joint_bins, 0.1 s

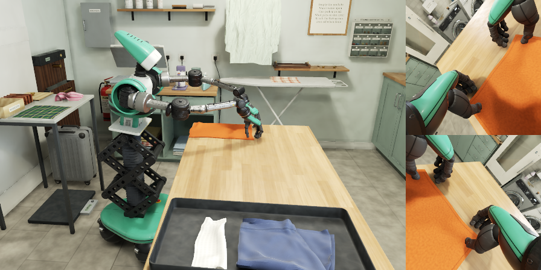R joints 89 13 -73 43 67 -60 9, 724 -84 164, -6 -4 -100, 93 35 -7, 32, tips 15 23 124, 21 70 126, 4 70 125, -13 71 122, -27 73 109. L joints 102 17 -106 49 94 -49 14, 716 99 163, -7 3 -100, -94 34 7, 32, tips 15 -23 125, 21 -70 125, 4 -70 126, -13 -71 121, -28 -73 109. Torso joints 219. Base. Camera 672 -1921 879, -12 92 -37, 99 13 0

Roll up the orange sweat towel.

128 128 128 127 128 128 127 85 128 128 128 128 128 128 128 128 128 128 128 128 128 128 128 127 127 128 127 128 128 127 87 128 128 128 128 128 128 128 128 128 128 128 128 128 128 128 128 128 128 128
